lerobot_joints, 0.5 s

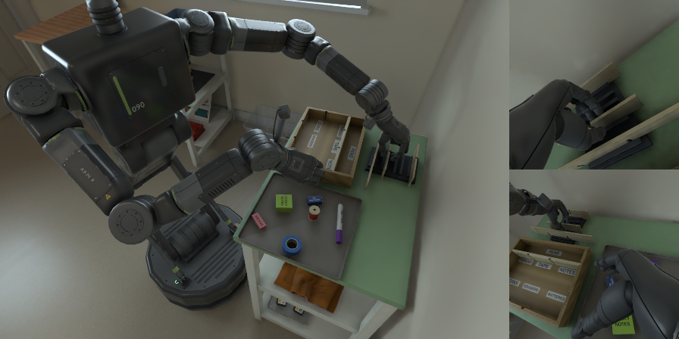R joints 55 1 -60 86 -125 67 -116, 422 206 966, -44 56 -70, 89 37 -26, 96, tips 15 -12 123, 21 106 124, 4 106 125, -13 107 122, -28 104 102. L joints 63 61 -77 69 60 -42 36, 567 506 851, 0 0 -100, -95 -30 0, 15, tips 15 -32 125, 24 -62 126, 7 -61 125, -10 -40 66, -21 -39 59. Torso joints 328. Base. Camera 739 -277 1565, -48 46 -74, 73 68 -5
{"right_j1.pos": 55.4, "right_j2.pos": 1.5, "right_j3.pos": -59.7, "right_j4.pos": 86.1, "right_j5.pos": -124.8, "right_j6.pos": 66.9, "right_j7.pos": -116.0, "right_grip.pos": 100, "right_thumb_x.pos": 14.9, "right_thumb_y.pos": -12.0, "right_thumb_z.pos": 123.1, "right_index_x.pos": 21.1, "right_index_y.pos": 105.6, "right_index_z.pos": 124.2, "right_middle_x.pos": 3.9, "right_middle_y.pos": 106.3, "right_middle_z.pos": 125.3, "right_ring_x.pos": -12.5, "right_ring_y.pos": 106.7, "right_ring_z.pos": 121.6, "right_little_x.pos": -28.1, "right_little_y.pos": 104.4, "right_little_z.pos": 102.2, "left_j1.pos": 63.1, "left_j2.pos": 61.4, "left_j3.pos": -76.8, "left_j4.pos": 68.8, "left_j5.pos": 59.9, "left_j6.pos": -42.2, "left_j7.pos": 36.2, "left_grip.pos": 16, "left_thumb_x.pos": 15.0, "left_thumb_y.pos": -31.7, "left_thumb_z.pos": 124.9, "left_index_x.pos": 24.3, "left_index_y.pos": -62.2, "left_index_z.pos": 125.8, "left_middle_x.pos": 6.6, "left_middle_y.pos": -61.3, "left_middle_z.pos": 125.4, "left_ring_x.pos": -9.6, "left_ring_y.pos": -40.2, "left_ring_z.pos": 65.7, "left_little_x.pos": -21.0, "left_little_y.pos": -38.7, "left_little_z.pos": 59.2, "t1.pos": 328.2, "forward.pos": 0.0, "left.pos": 0.0, "turn_left.pos": 0.0}

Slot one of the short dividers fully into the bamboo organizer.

{"right_j1.pos": 55.4, "right_j2.pos": 1.5, "right_j3.pos": -59.7, "right_j4.pos": 86.1, "right_j5.pos": -124.8, "right_j6.pos": 66.9, "right_j7.pos": -116.0, "right_grip.pos": 100, "right_thumb_x.pos": 14.9, "right_thumb_y.pos": -12.0, "right_thumb_z.pos": 123.1, "right_index_x.pos": 21.1, "right_index_y.pos": 105.6, "right_index_z.pos": 124.3, "right_middle_x.pos": 3.9, "right_middle_y.pos": 106.3, "right_middle_z.pos": 125.3, "right_ring_x.pos": -12.6, "right_ring_y.pos": 106.7, "right_ring_z.pos": 121.6, "right_little_x.pos": -28.2, "right_little_y.pos": 104.3, "right_little_z.pos": 102.2, "left_j1.pos": 63.1, "left_j2.pos": 61.4, "left_j3.pos": -76.7, "left_j4.pos": 68.8, "left_j5.pos": 60.0, "left_j6.pos": -42.2, "left_j7.pos": 36.1, "left_grip.pos": 0, "left_thumb_x.pos": 15.8, "left_thumb_y.pos": -43.9, "left_thumb_z.pos": 123.3, "left_index_x.pos": 20.8, "left_index_y.pos": -51.0, "left_index_z.pos": 122.3, "left_middle_x.pos": 3.7, "left_middle_y.pos": -54.7, "left_middle_z.pos": 125.5, "left_ring_x.pos": -9.6, "left_ring_y.pos": -40.3, "left_ring_z.pos": 65.9, "left_little_x.pos": -20.7, "left_little_y.pos": -38.7, "left_little_z.pos": 59.2, "t1.pos": 328.2, "forward.pos": -0.1, "left.pos": 0.1, "turn_left.pos": 0.0}
